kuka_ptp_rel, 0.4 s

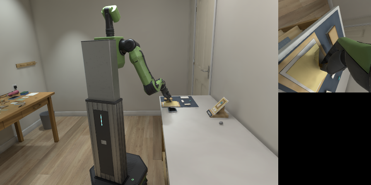R joints -16 29 108 -62 -18, 385 -386 28, -3 -63 -78, 92 28 -26, 0, tips 16 41 124, 17 53 125, 7 45 63, -10 43 56. Torso joints 787. Base. Camera -1149 -761 561, 88 40 -27, 40 -92 -4

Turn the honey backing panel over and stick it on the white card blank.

PTP_REL {A1 0.56, A2 -0.74, A3 -1.63, A4 0.96, A5 -0.61}
GRIP(0.3)
